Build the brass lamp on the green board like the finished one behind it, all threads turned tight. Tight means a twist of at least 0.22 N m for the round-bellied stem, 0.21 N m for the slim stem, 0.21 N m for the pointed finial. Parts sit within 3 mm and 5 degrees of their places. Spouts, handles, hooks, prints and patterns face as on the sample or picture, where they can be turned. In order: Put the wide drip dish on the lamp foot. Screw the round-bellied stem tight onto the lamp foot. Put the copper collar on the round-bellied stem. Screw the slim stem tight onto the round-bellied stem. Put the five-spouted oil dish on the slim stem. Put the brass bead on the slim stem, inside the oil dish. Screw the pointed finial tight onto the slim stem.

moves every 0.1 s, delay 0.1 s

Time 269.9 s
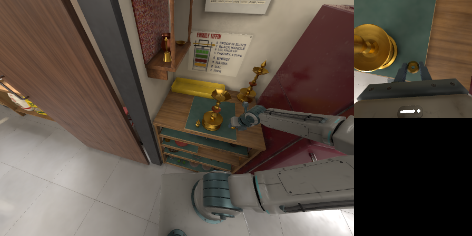C549 R589648364500592539600502496032e609549268

R508451514497518501500
R507451514497518501500
R505450514497519500500
R503450513498519499500
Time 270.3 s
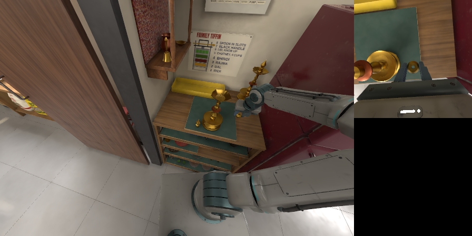C549 R593627370508594534595503469032e601540269

R501450513499519499500
R499451512499519499500
R496451512499519499500
R491452511500519499500
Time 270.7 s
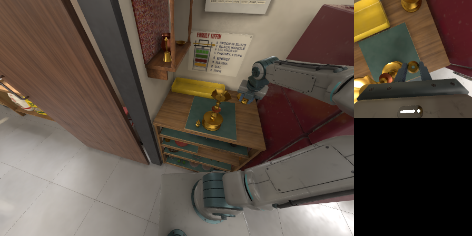C549 R593605376518595527582501443032e589531274

R486454510501518498500
R478459508501518498500e470487515
R471467507501519498500e470489516
R464481503501519497500e468490514
